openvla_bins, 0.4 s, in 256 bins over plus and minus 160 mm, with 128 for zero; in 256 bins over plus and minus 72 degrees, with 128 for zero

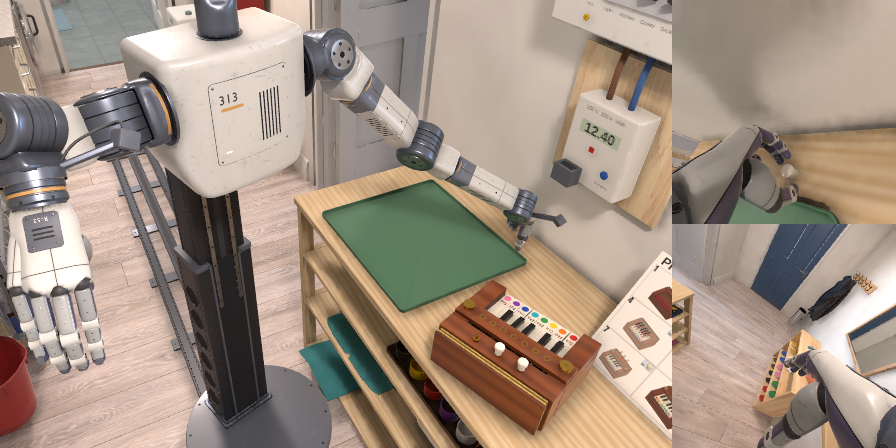R -283 107 640, -1 79 61, 37 57 -73, 96, tips 15 -12 123, 21 106 124, 4 106 125, -13 107 122, -28 104 102. L 537 50 1621, 1 78 63, -47 56 -68, 34, tips 15 -22 124, 23 -71 125, 7 -71 125, -10 -40 66, -22 -39 60. Base. Camera 1056, 0 -79 -61

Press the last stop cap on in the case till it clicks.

128 128 128 128 128 128 255 128 128 128 128 128 128 128 128 128 128 128 128 128 128 128 128 128 128 128 128 128 61 128 124 128 128 133 128 128 133 128 128 128 128 128 128 128 128 128 128
